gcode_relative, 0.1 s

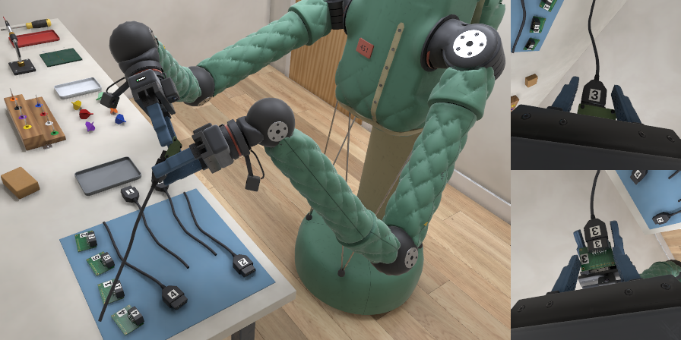R 914 157 304, 14 82 -55, -47 -44 -77, 54. L 942 183 263, 89 -28 -35, 44 46 77, 54. Camera 1215 772 769, -50 -61 -61, -79 61 4

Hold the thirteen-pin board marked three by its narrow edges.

T1 G91 G1 X0.0 Y0.0 Z0.0 A0.0 B0.0 C0.0 S43.9
